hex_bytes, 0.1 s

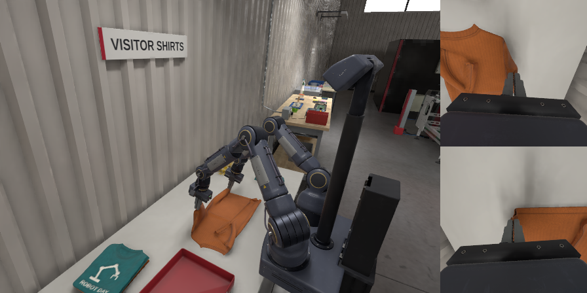R 95 828 1297, -23 97 11, 88 25 -41, 2. L -85 754 988, -16 98 9, -84 -19 51, 3. Base. Camera 889, 2 39 92, 100 -4 0

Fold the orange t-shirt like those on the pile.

7FD8367ED8607F5800FF57FC78E7C87BA80B79BF3E800800800
